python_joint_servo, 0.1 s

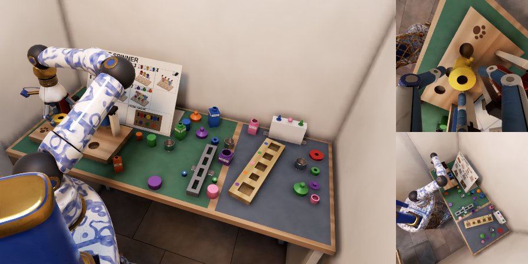R joints -121 -66 -91 108 -68 82 85, 493 -34 123, 0 0 -100, 79 -62 0, 70, tips 0 -43 146, 37 22 147, -37 21 147. Torso joints 532. Base. Camera -513 -164 838, 69 -31 -66, -37 -93 5
arm.servo_j([-2.107, -1.154, -1.593, 1.892, -1.183, 1.424, 1.489])
arm.gripper.move(0.070)
arm.move_thumb(0.000, -0.043, 0.146)
arm.move_index(0.037, 0.022, 0.147)
arm.move_middle(-0.037, 0.021, 0.147)
torso.move(0.532)
base.move(0.000, 0.000, 0.000)

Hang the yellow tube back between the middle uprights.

arm.gripper.move(0.050)
arm.move_thumb(0.000, -0.031, 0.147)
arm.move_index(0.030, 0.018, 0.148)
arm.move_middle(-0.029, 0.017, 0.148)
